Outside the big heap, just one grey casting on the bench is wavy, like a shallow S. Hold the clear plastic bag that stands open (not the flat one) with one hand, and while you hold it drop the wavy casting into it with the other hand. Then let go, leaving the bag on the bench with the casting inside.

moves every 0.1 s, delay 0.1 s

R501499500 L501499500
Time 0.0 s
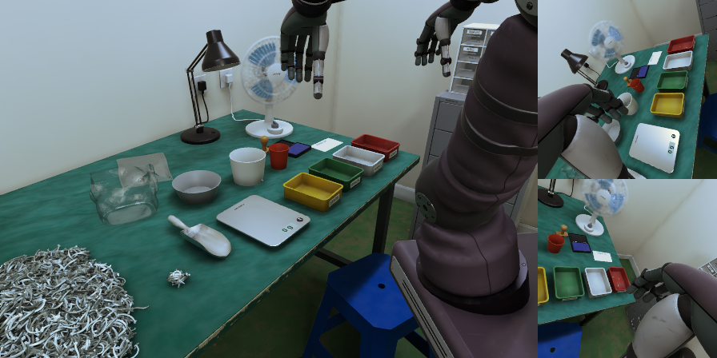C528 R597552483500600500491500600115t515476637i521609641m504609641r487610636l472611618e676488401 L521549435500600500509500400114t515524637i521391641m504391640r487390636l472389618e558501325

Lm500502500
Li498500500m500520499r500512501l500503502
R501500499 Li496500500m500553482r501549491l498528508
Li495500500m502565459r502571464l501567494
Li496500500m503549444r504559438l505575460
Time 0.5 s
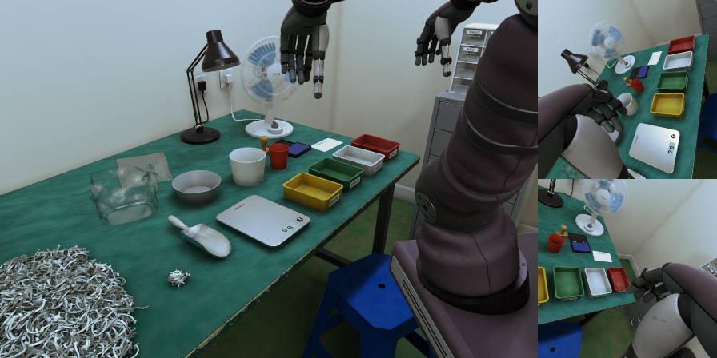C528 R597552483500600500491500600115t515476637i521609641m504609641r487610636l472611618e676488401 L521549435500600500509500400099t515525637i518391641m504431631r488425633l471408625e558501325

Lr502528451l507546439
Lr502506472l504512456
Lm500501495r500500491l502498480
Lt500499500i500501500r500500495l501498494
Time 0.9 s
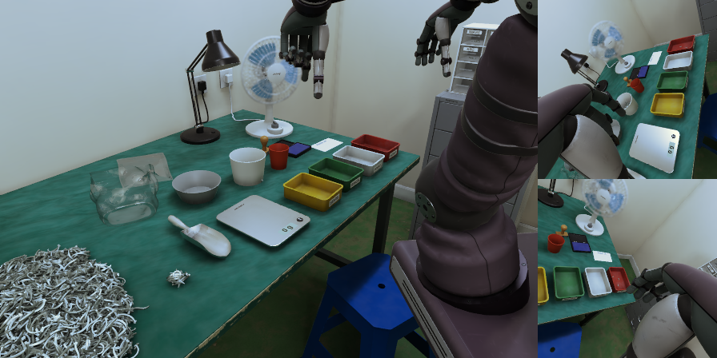C528 R597552483500600500491500600115t515476637i521609641m504609641r487610636l472611618e676488401 L521549435500600500509500400082t515525637i515391641m507465581r491468572l477469566e558501325

L498502498t500489502i500512500
L494506496t500487502i500512500r500500499
L486514492500499501500t500485502i500512500
L477522488500498502500i500512500
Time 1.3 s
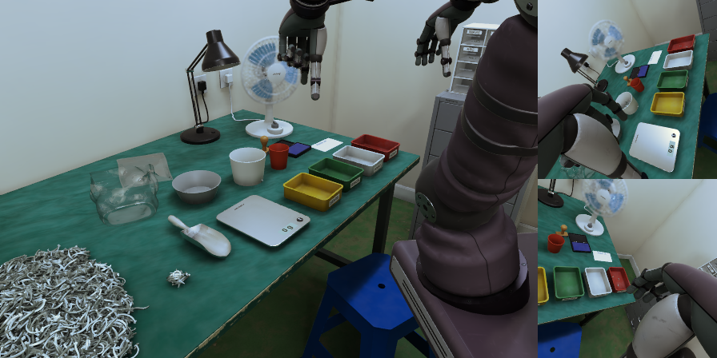C528 R597552483500600500491500600115t515476637i521609641m504609641r487610636l472611618e676488401 L519551434500600500509500400066t515515639i515402641m507465580r491468570l478468563e558501325

L467530484500497502500i500512499
L459536481500497503500i500512494
L455541479499497503500t500496497i500512486
L453543478499497503500t500492496i500512484
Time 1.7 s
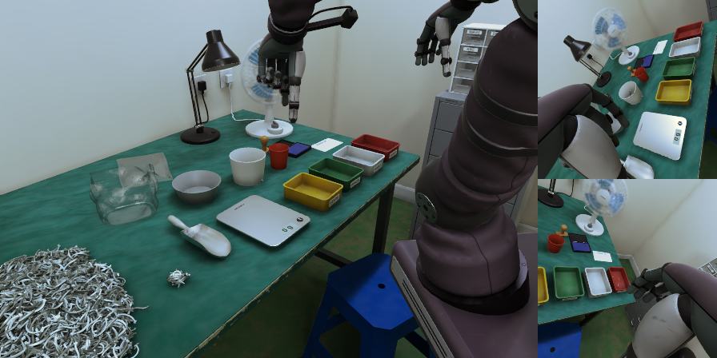C528 R597552483500600500491500600115t515476637i521609641m504609641r487610636l472611618e676488401 L508561429498600500512500401050t515507640i515418637m507465580r491468570l478468563e557502325

L453544477499497503500t500488490i500511489
L453543477499497503500t499489485i500511495
L453543477499497504500t499489486i500510499
L453543478499497504500t500488491i501505500
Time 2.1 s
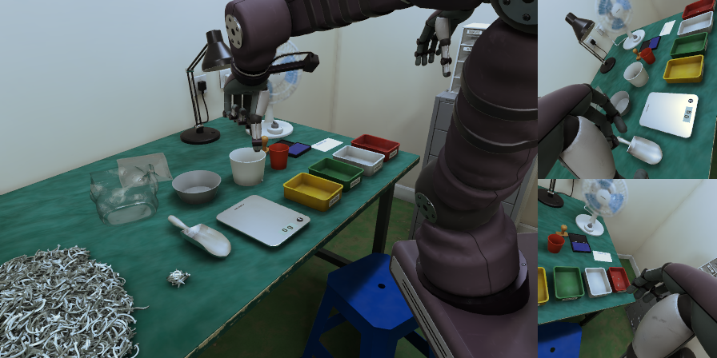C528 R597552483500600500491500600115t515476637i521609641m504609641r487610636l472611618e676488401 L491576421495600499516499401028t515492627i515433622m507465580r491468570l478468563e554501327

L453543478500497504500t500489496i500503500
L452543477500496503500t500498499i500504499m500500499
L452543477500496503500t501494499i502511496m500500497r500499497l500500497
L452543477499497504500t501499500i500499500m500499500r501500500l499500500
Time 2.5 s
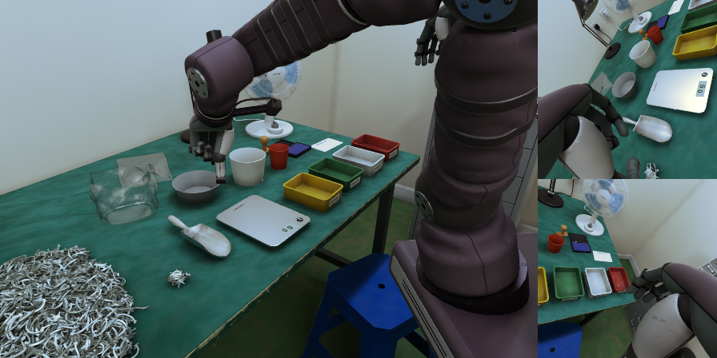C528 R597552483500600500491500600115t515476637i521609641m504609641r487610636l472611618e676488401 L475591413492600498519500402015t515483621i516439622m507465580r491468570l478468563e546500331

L453542478499497504500t500498500i499496501r500500501l500500501
L453542478499497504500t500499500i499497501m500500501r500500501l500500501
L453542478500496504500i500499501
L453543478500497504500t500499500
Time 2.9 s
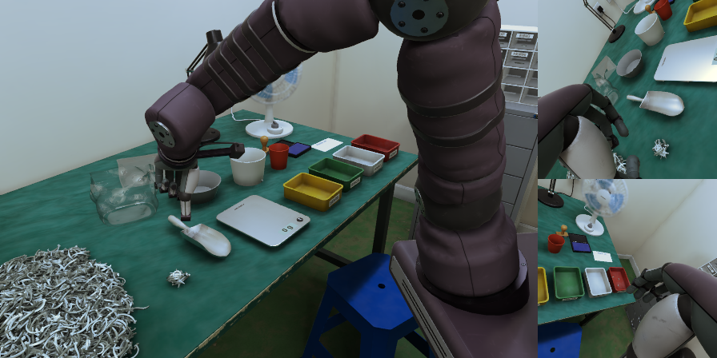C528 R597552483500600500491500600115t515476637i521609641m504609641r487610636l472611618e676488401 L456608405489599497524499403012t516479621i516439622m507465579r491467570l478468562e530504336

L453543478500497503500m500500501
L453543478499497503500r500500501
L456543480499497503500
L461544482499497503500
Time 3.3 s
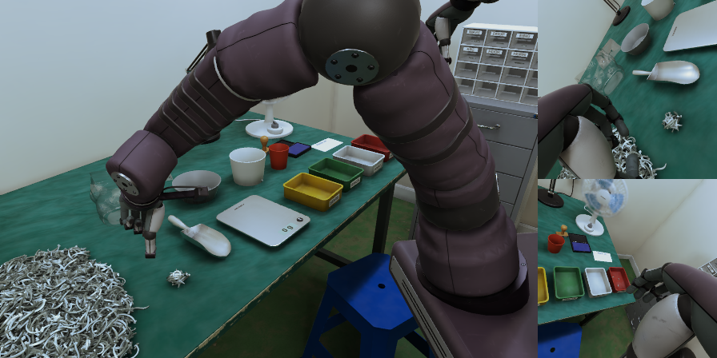C528 R597552483500600500491500600115t515476637i521609641m504609641r487610636l472611618e676488401 L440623397486599495527499404012t515479621i516438623m507465580r491467570l478468562e517515335

L469545486500497503500
L478546490
L488545494
L495541498
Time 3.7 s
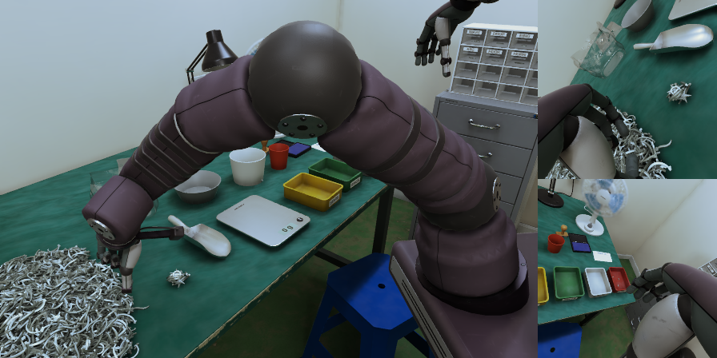C528 R597552483500600500491500600115t515476637i521609641m504609641r487610636l472611618e676488401 L431636393484599495529500404012t515479621i516438623m507465580r491467571l478468562e509523334

L499533500
L501524500
L501514500
L501506500
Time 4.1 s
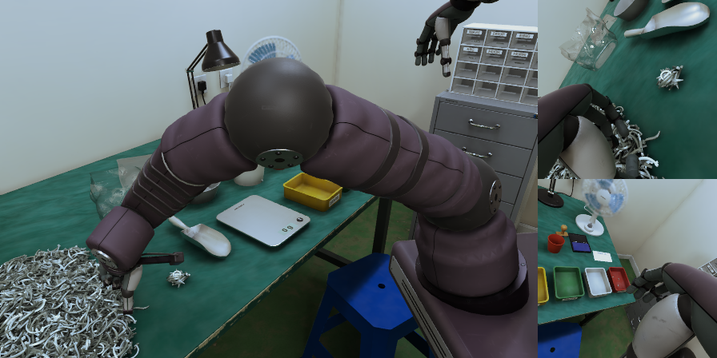C528 R597552483500600500491500600115t515476637i521609641m504609641r487610636l472611618e676488401 L430648393484599495529500404012t516479621i516438623m507465580r491467571l478468562e503531334

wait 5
L501498500
hold
hold
L501498499
hold
hold
